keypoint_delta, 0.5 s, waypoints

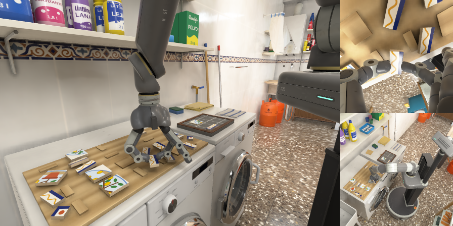R -54 277 473, 2 100 0, 96 -2 27, 19, tips 0 -23 158, 30 101 174, 0 19 160, -30 103 173. Base. Camera 324, 0 27 96, 100 1 0

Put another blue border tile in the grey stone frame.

R524481534515500503486501497t500507497i500500500m500491495r500498501 B500500500
